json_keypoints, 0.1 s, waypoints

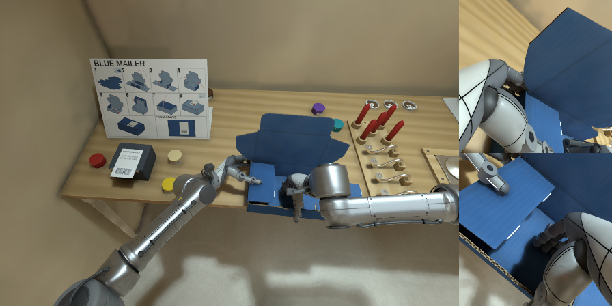R 577 111 35, -30 9 -95, 95 13 -29, 95, tips 10 -4 134, 25 106 135, 6 107 135, -11 107 131. L 669 220 78, 0 -98 -22, -96 -6 28, 79, tips 11 -6 136, 25 -99 136, 6 -103 135, -11 -108 131. Base. Camera 253 273 743, 59 5 -81, 7 -100 -1
{"right": {"points": [613.6, 101.0, 149.3, 523.1, 104.0, 51.9, 631.9, 118.7, 18.8], "thumb": [9.6, -4.3, 133.5], "index": [24.8, 106.5, 135.5], "middle": [6.5, 106.7, 134.8], "ring": [-11.5, 107.1, 131.5]}, "left": {"points": [669.6, 337.3, 103.6, 621.8, 217.3, 91.8, 716.3, 223.0, 63.8], "thumb": [11.2, -6.2, 135.7], "index": [25.2, -99.1, 136.3], "middle": [6.4, -103.4, 135.4], "ring": [-11.4, -107.6, 131.3]}, "base": [0.0, 0.0, 0.000]}

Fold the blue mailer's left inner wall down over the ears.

{"right": {"points": [609.0, 103.1, 166.5, 516.0, 106.1, 73.6, 615.6, 121.1, 36.5], "thumb": [9.6, -2.4, 133.9], "index": [24.8, 100.5, 135.5], "middle": [6.7, 99.1, 135.3], "ring": [-11.5, 99.4, 131.5]}, "left": {"points": [671.6, 336.6, 99.6, 620.5, 216.2, 88.8, 722.0, 222.5, 59.1], "thumb": [10.2, -0.7, 134.6], "index": [25.2, -101.9, 135.4], "middle": [6.5, -102.4, 135.8], "ring": [-11.4, -105.9, 131.3]}, "base": [-0.1, 0.1, 0.001]}
